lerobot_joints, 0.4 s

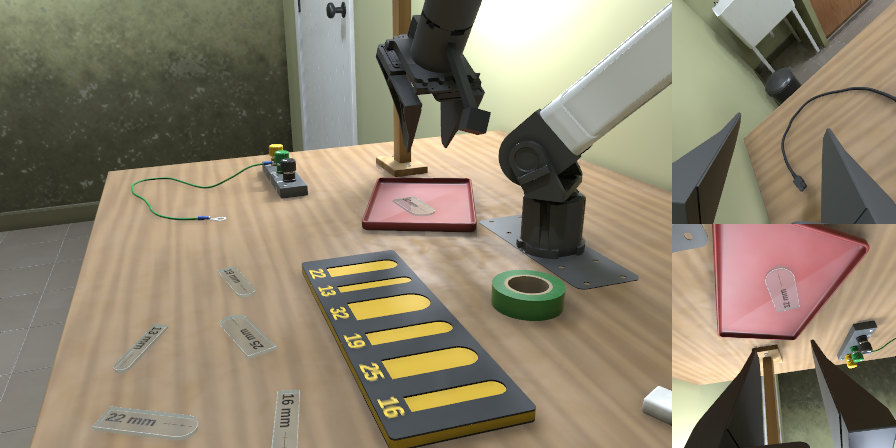R joints -48 -46 141 57 110 34, 141 -444 96, 3 -55 -83, 100 6 1, 48. L joints -32 -40 164 -5 48 113, 345 307 152, 91 -22 -36, -42 -59 -69, 75. Camera 437 232 263, -24 -91 -35, -96 27 -4
{"right_j1.pos": -48.4, "right_j2.pos": -45.5, "right_j3.pos": 140.7, "right_j4.pos": 57.1, "right_j5.pos": 110.0, "right_j6.pos": 33.6, "right_grip.pos": 63, "left_j1.pos": -31.6, "left_j2.pos": -40.5, "left_j3.pos": 164.0, "left_j4.pos": -4.8, "left_j5.pos": 48.2, "left_j6.pos": 112.5, "left_grip.pos": 100}

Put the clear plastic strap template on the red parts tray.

{"done": true}
